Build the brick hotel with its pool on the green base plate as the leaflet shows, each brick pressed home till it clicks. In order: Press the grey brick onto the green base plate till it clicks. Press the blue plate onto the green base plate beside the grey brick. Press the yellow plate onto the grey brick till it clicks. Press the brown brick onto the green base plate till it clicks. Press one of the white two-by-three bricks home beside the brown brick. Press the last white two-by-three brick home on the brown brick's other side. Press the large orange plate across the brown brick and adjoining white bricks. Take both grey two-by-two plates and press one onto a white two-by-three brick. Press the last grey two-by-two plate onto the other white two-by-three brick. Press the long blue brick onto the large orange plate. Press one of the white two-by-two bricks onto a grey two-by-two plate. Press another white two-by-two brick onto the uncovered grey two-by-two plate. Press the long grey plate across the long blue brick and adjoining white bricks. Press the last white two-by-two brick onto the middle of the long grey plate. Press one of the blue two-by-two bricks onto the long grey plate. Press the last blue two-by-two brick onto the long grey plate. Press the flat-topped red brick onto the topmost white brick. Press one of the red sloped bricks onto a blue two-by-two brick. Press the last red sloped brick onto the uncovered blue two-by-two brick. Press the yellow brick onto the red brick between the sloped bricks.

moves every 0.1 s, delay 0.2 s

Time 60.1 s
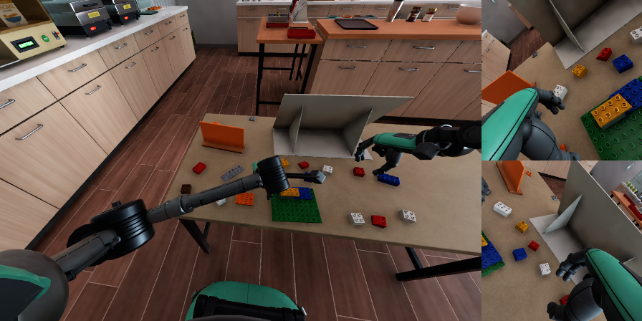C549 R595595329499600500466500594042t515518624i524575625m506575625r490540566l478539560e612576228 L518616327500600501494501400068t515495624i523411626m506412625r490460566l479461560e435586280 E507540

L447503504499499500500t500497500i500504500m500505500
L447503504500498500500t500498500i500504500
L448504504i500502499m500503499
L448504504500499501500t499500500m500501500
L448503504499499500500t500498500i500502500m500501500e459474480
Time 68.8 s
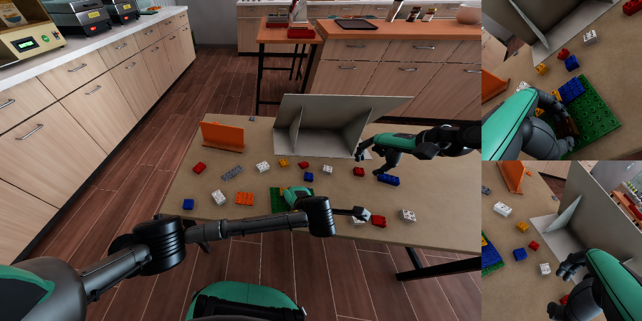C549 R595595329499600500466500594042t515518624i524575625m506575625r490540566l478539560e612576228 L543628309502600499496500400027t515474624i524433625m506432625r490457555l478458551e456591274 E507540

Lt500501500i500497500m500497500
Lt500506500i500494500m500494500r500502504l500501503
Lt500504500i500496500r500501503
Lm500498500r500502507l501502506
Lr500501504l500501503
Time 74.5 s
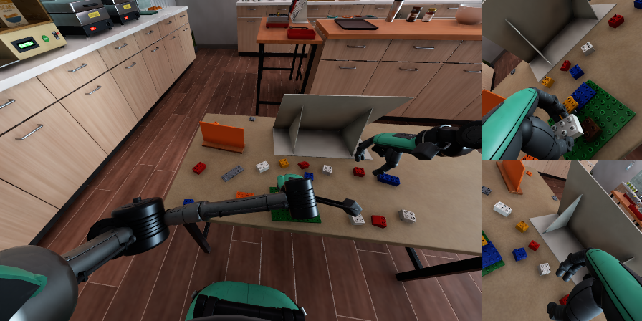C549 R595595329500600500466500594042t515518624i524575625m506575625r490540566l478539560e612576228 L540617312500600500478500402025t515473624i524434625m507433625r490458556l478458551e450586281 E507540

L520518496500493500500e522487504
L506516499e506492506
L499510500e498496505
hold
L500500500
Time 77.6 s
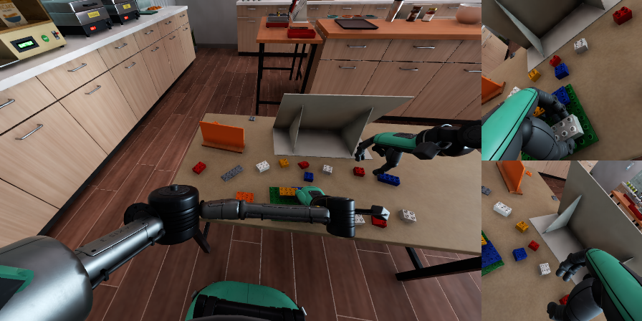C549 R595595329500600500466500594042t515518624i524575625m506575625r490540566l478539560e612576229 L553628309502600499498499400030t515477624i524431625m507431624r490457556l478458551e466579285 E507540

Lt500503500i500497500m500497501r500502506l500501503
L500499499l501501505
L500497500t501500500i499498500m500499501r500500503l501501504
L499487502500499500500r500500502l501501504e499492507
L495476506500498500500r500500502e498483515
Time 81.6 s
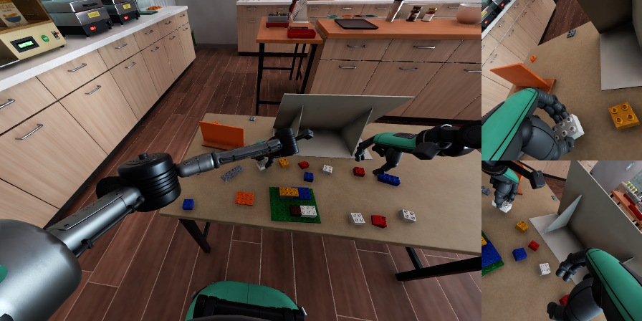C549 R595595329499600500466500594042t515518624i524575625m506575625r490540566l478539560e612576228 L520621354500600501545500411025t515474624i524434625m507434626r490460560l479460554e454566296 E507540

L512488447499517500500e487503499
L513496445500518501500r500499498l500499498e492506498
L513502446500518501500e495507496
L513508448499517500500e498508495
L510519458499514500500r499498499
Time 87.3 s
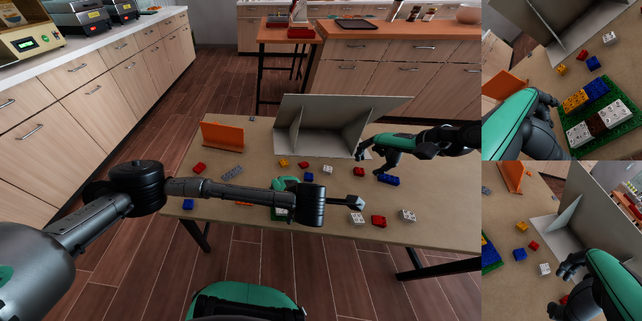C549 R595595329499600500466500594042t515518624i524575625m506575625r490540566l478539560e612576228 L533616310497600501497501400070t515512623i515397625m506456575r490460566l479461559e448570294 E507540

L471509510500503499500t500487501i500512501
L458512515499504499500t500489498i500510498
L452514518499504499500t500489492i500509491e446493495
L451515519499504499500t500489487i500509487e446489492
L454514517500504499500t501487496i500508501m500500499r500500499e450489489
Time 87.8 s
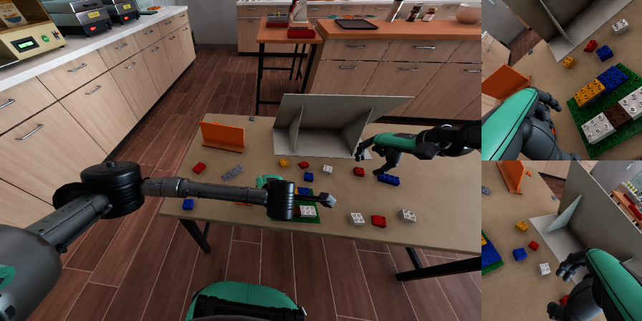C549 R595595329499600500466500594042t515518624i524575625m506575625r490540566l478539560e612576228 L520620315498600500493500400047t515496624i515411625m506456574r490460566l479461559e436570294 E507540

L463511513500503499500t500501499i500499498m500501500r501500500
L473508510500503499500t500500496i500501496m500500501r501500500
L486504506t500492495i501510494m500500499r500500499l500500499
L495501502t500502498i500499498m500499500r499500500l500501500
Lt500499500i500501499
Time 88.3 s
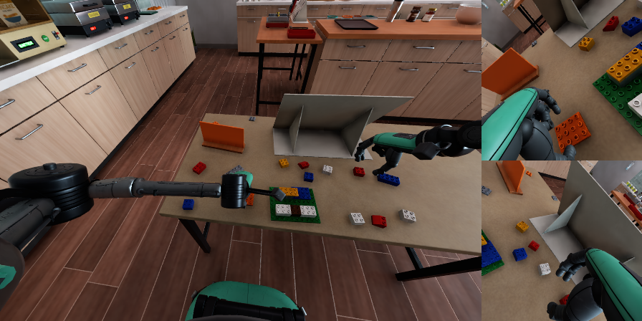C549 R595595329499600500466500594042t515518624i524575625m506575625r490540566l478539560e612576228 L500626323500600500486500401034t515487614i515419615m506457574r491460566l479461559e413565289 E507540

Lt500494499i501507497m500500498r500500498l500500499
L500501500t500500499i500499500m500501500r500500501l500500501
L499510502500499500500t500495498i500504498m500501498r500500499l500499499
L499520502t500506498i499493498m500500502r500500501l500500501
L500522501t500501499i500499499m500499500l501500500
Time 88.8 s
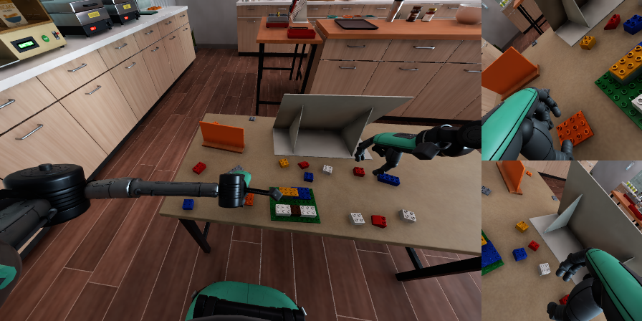C549 R595595329500600500466500594042t515518624i524575625m506575625r490540566l478539560e612576228 L500627323500600500487500401027t515482612i516424614m506457573r490460565l478461559e412566288 E507540

L501519500t500504497i500496497m500500502r500500501
L500512500t501499496i501502496
L500506500t501498496
L500502500i501503498
L500502500t500500499
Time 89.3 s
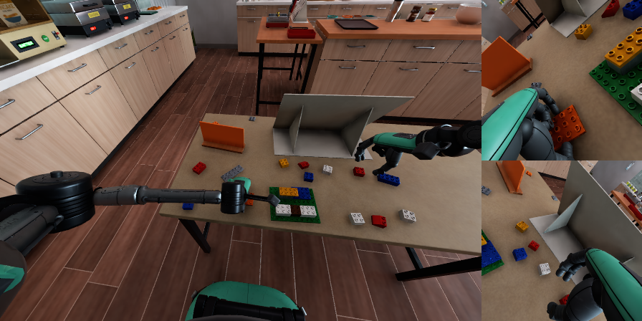C549 R595595329500600500466500594042t515518624i524575625m506575625r490540566l478539560e612576228 L500635324500600500487500401028t516483607i516423608m506457575r490460566l479461559e413569287 E507540

Lt500498499i501505499m500500499
Lt500495500i501507499m500500497r500500497l500500498
L499501499t500494499i501508498
Lm500500497r500500497l501500497
Lt500494499m500500497r500500497
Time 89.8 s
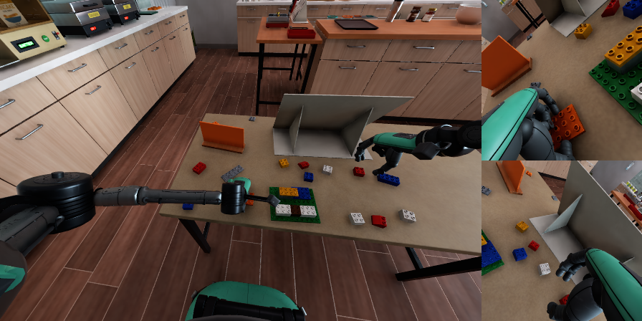C549 R595595329500600500466500594042t515518624i524575625m506575625r490540566l478539560e612576229 L500636324500600500487500401026t516482607i517425607m506457573r490460564l479461558e413569287 E507540

Lm500500497l501499498
L500500500m500500497r500500497l500500498e501497503
L501493499
L505483498m500500497r500499497l500500498
L519475495500498497500
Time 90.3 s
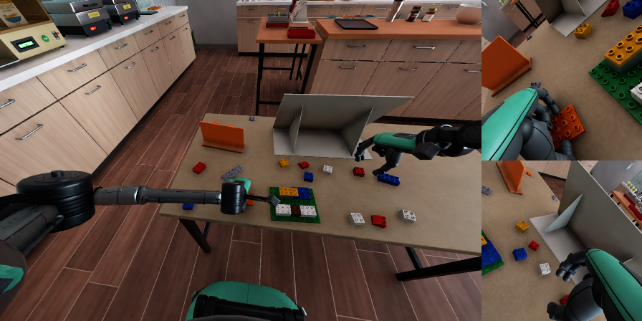C549 R595595329499600500466500594042t515518624i524575625m506575625r490540566l478539560e612576228 L500635323500600500487500401026t516482607i517425607m506457568r490460560l479461554e413568287 E507540

L534472491499498495500m500500497r500499498l500499498
L544474487499498494500e532504512
L549477486500497493500m500499498r500499498e538505511
L552485485500497493500e542509507
L553492485500497492500m500499498l500499499e544511503
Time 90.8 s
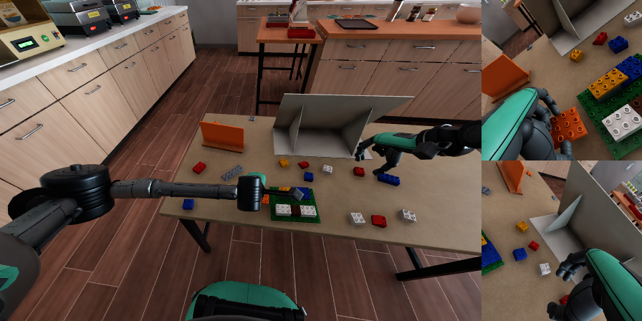C549 R595595329500600500466500594042t515518624i524575625m506575625r490540566l478539560e612576228 L515623319507600500490500401026t516482607i517425607m506457565r490459558l479460552e421569291 E507540

L549500485500497493500r499499499e541512499
L542505487500497494500e536511496
L527510491500499496500
L512512496500500497500
L502509499
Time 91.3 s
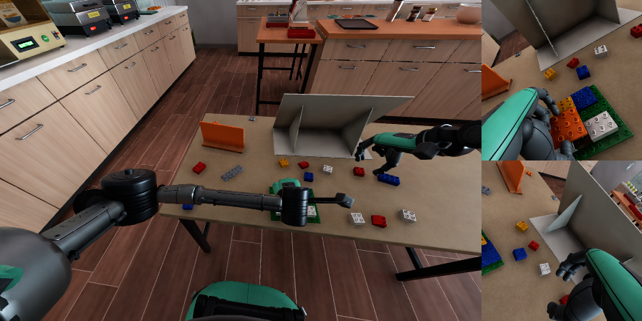C549 R595595329500600500466500594042t515518624i524575625m506575625r490540566l478539560e612576228 L540622312519598500495501400027t516482607i517425607m506455562r490458556l478459551e443574292 E507540

L500503500
hold
hold
L500502500500500497500
L500505501499501495500
L499506501498501495500
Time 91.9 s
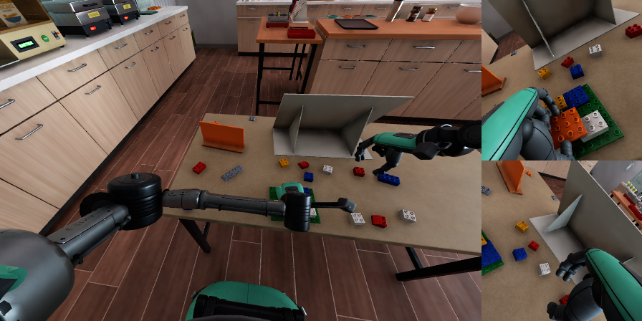C549 R595595329499600500466500594042t515518624i524575625m506575625r490540566l478539560e612576228 L542625312522598500495501400027t516482607i517425607m506455562r490458556l478459551e444576290 E507540

L499505501498501495500
L500504500
L500504500
hold
L500501500
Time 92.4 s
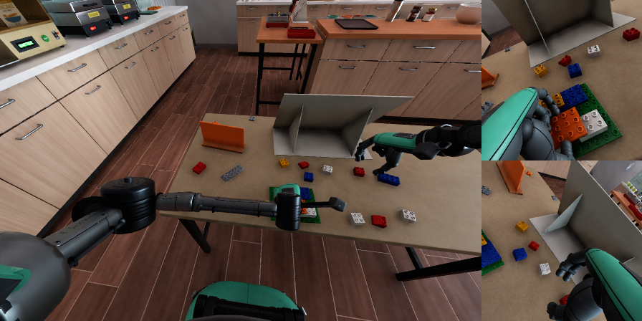C549 R595595329499600500466500594042t515518624i524575625m506575625r490540566l478539560e612576228 L542628312528596497494499400027t516482607i517425607m506455562r490458556l478459551e441578289 E507540

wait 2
L500500500t500497499i500503499
Lt500499500i500501500
L500499500t500501500i500499500
L500498500t499502500i500498500
L500497500t500503501i500497500
L500497500t500502501m500501503r500501502l500501502
L500495500i499498501m500501507r500501504l501503503
L500494500500500501500t500498498i500503500m500501511r500502510l501502508
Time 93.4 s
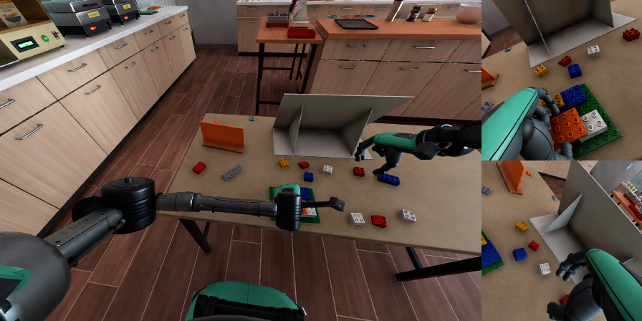C549 R595595329499600500466500594042t515518624i524575625m506575625r490540566l478539560e612576228 L542627312528596497494499400030t516485608i517423607m506455562r490458556l478459551e441578289 E507540

L500495499501500506500t500496498i500505500m500500509
L500498497501500511500t500496499e517493506
L501499496502500515500t501495500i501505500
L501499496502500516500t501496500i501505500
L501499496501500514500i501505500
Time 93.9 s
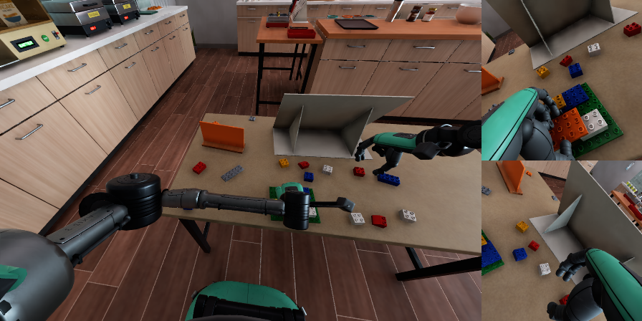C549 R595595329500600500466500594042t515518624i524575625m506575625r490540566l478539560e612576228 L542625311518598498494499400025t516481606i516427608m506457574r490460566l479461559e445576291 E507540

L500500497501500510500t500498500i500505500
L500500499501500506500t500498500i500505500
Lt500497500i500505500
Lt501496500i501505500
Lt501496500i501505500
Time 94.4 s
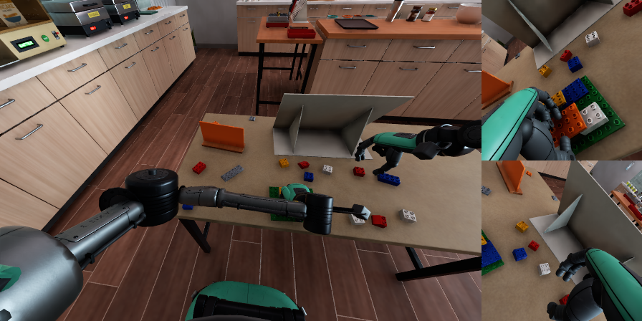C549 R595595329500600500466500594042t515518624i524575625m506575625r490540566l478539560e612576228 L541625310500600500494500400016t517477607i517434608m506457574r490460566l479461560e454574291 E507540

Lt501496500i501505500
Lt500496500i500505500
Lt500496500i500505500
Lt500496500i501505500
Lt500496500i501505500
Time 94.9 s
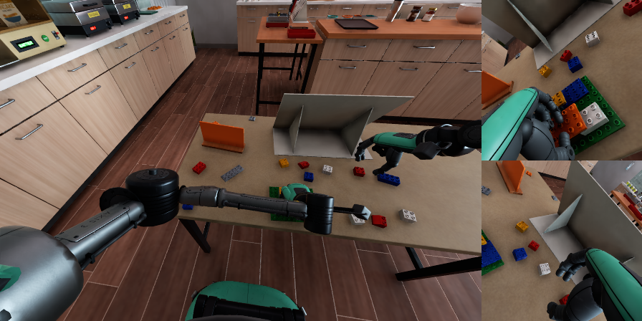C549 R595595329500600500466500594042t515518624i524575625m506575625r490540566l478539560e612576228 L541625310500600500494500400006t518470607i518442608m506457574r490460566l479461560e455574291 E507540

Lt500496500i501505500
Lt500496500
Lt500496500
L500501499502500500500t500496500
L500503499505501499500t500496500
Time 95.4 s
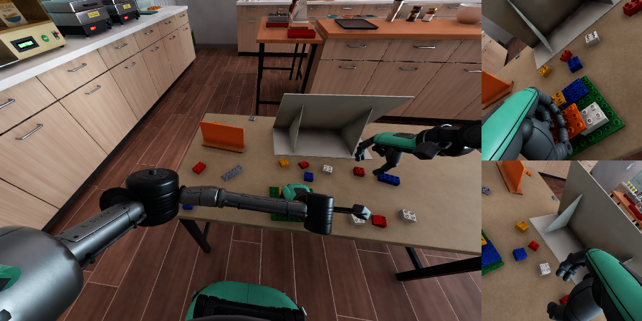C549 R595595329499600500466500594042t515518624i524575625m506575625r490540566l478539560e612576228 L541625310500600500494500400000t518464607i520448608m506457574r490460566l479461560e455574291 E507540

L500507499504501500500t500495500
L499512499t500495500
L499517500499500502500t500499499i500503499m500500499r500500499
L498520500t501497498i501505498m500500497r500500497l500500498e503503498
L498519500t501496498i501506498l501500497
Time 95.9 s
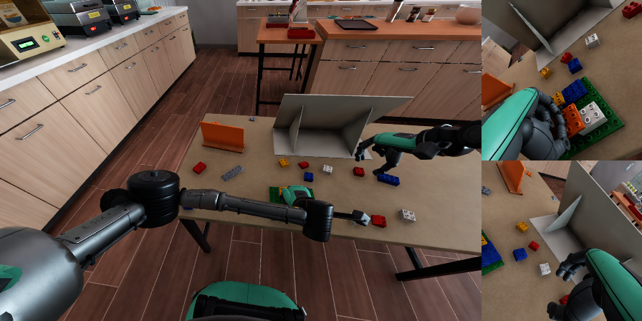C549 R595595329500600500466499594042t515518624i524575625m506575625r490540566l478539560e613576229 L542627311500600506493506400000t517459606i520448607m506456574r490460566l479461560e455574291 E507540

Ll501500498
R501501502500500500500 L498511499498500502500t501497500i500503500
L499504499497500501500t500502502i498496502m500500501r500500501l500500501
L499499499496500501500t500507503i497490503m500500503r500500502l500500502
L499495499496500500500t500508503i497489503
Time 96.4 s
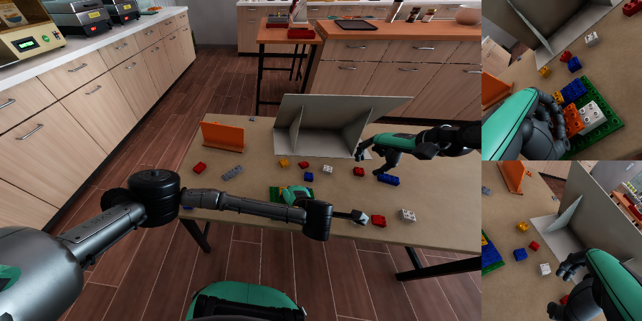C549 R595595329500600500466499594042t515518624i524575625m506575625r490540566l478539560e612576229 L542627310500600504493504400000t517460604i520449605m506457572r490460564l479461557e455574291 E507540

L499494500i498489503r500500502l500500502
R500499499 L500496500499500500500t500503500i499495501
Li500499500
hold
hold
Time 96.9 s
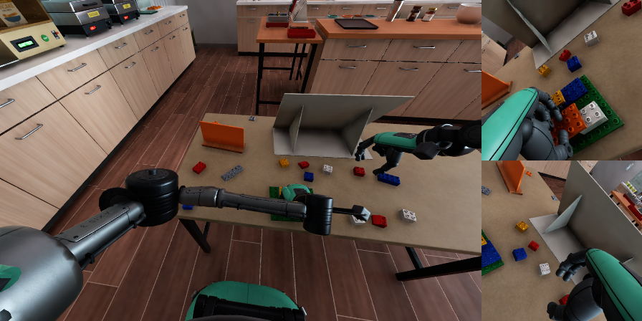C549 R595595328500600500466499594042t515518624i524575625m506575625r490540566l478539560e613576228 L542626310500600500493500400006t517468606i518437608m506456574r490460566l478461560e454574291 E507540

Rt500498501i500503501m500498499 Li500501500
Rt500490502i498509502m499485491
Rt500479501i495521501m499473474
Rt500476499i495525498m500474462
Ri495517497m501484465
Rt500488497i496510497m501494479
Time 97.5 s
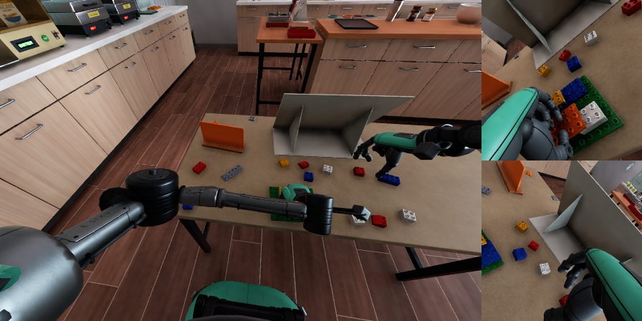C549 R595595328500600500466499594053t515504626i521591627m504553607r490540566l478539560e612576228 L542626310500600500493500400006t517468606i518438608m506457574r490460566l478461560e454574291 E507540

Rm500497491
Rm500499494
Rt500504501i499496501m500500495 Lt500501500i500499500
R496504500500498500500t500511502i499488502 L499493500t500507501i499493500
R490511500500496500500t500515501i499483498 L497484500t499509499i498488499
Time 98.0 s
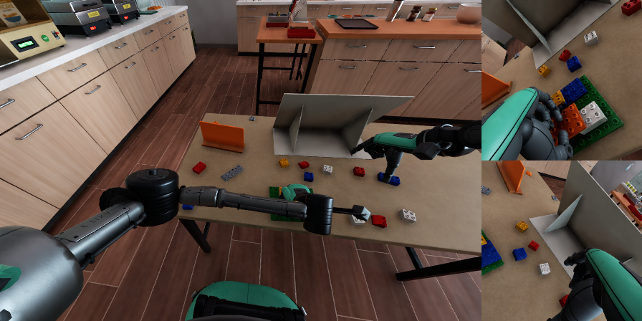C549 R595595328500600500466499594071t515488623i516606624m506543577r490540566l478539560e612576228 L542626310500600500493500400006t517468606i518438608m506457574r490460566l478461560e454574291 E507540

R488514500500496500500t500513497i500486495 L488480502t499510500
R489512500500496499500t500510493i500489489 L475481503e476491508
R492507500t500510487i501489485 L467485504
R496502500500499500500t501510485i501490488 L467490504
R499500500t501511488i501497493 L473496503t500501500
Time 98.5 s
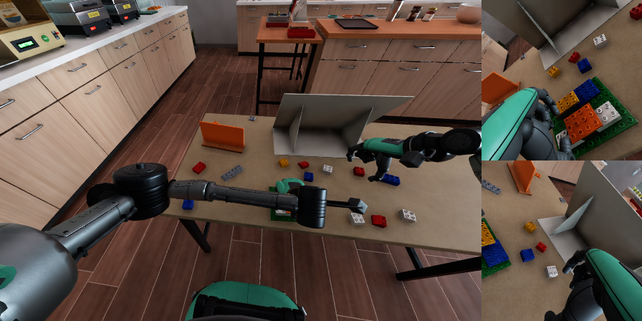C549 R590601329500600500460500592041t515507620i515583617m506543574r490540566l478539560e611578228 L535618311500600500493500400023t516479606i516426607m506456574r490460566l478461560e449571294 E507540

Rt501505494i501498498 L481498502
Rt500503498i500498500 L490499501
Ri500498500r500500499 L496499500
hold
Rt500501500i500499500 L500500500500499500500
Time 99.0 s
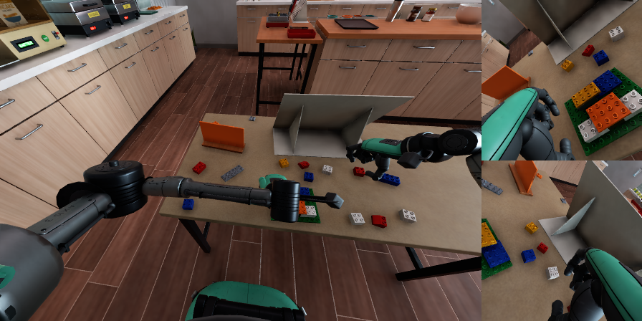C549 R590601329500600500460500592026t516518606i516575608m506543574r490540566l478539560e611578228 L524616312500600500493500400024t516480606i516426607m506456574r490460566l478461560e437570294 E507540

Rt500499500
Rt500501500i500498500l500500499
Ri500501500 B500501499
Ri500501500 B499505496
Ri500501500l501500500 B498510491
B497515486
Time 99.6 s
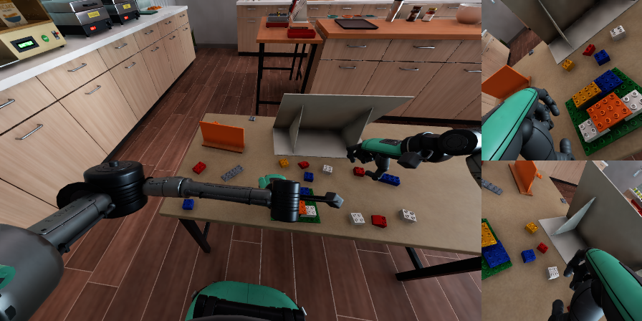C549 R590601329500600500460500592024t516519606i516573608m506543574r490540566l478539559e611578228 L524616312500600500494500400024t516480606i516426607m506456574r490460566l478461560e437570294 E507540

B496520481
B495525477
B495530472
B494534468
B493538464
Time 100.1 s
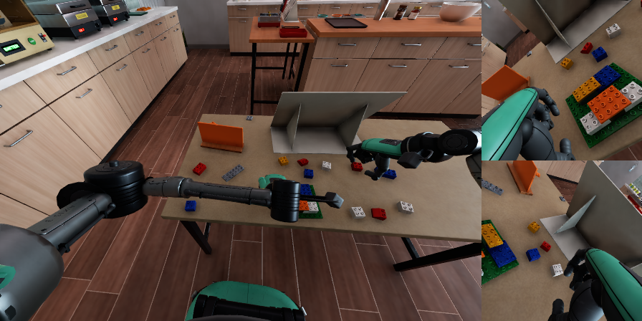C549 R590601329500600500460500592024t516520606i516574608m506543574r490540566l479539559e611578228 L524616312500600500494500400024t516480606i516426607m506456574r490460566l478461560e437570294 E507540

B493542461
B493547457
B492550453
B491553450
B491556448
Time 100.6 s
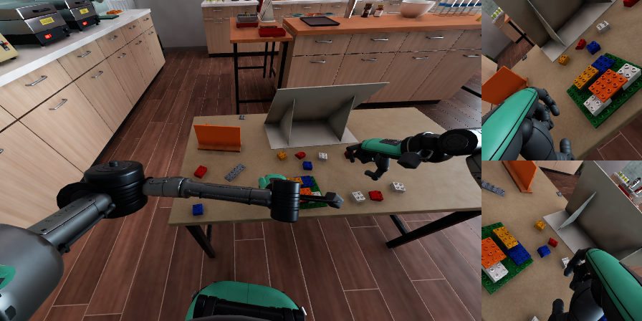C549 R590601329500600500460500592024t516520606i516574608m506543574r490540566l479539559e610578229 L524616312500600500494500400024t516480606i516426607m506456574r490460566l478461560e437570294 E507540

B491559445
B491561443
B491563441
B491564440
B490565439
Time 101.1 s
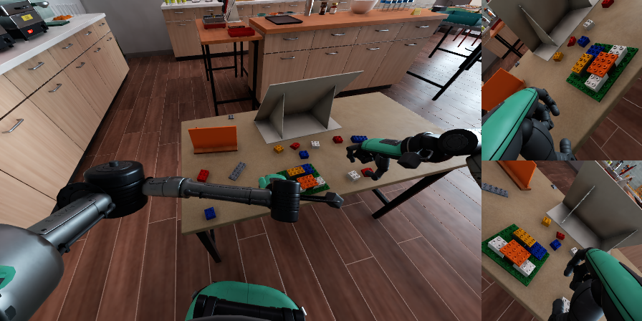C549 R590601329500600500460500592024t516520606i516574608m506543574r490540566l479539559e611578228 L524616312500600500494500400024t516480606i516426607m506456574r490460566l478461560e437570294 E507540

B490566438
B490567437
B490567438
B490566438
B490566439
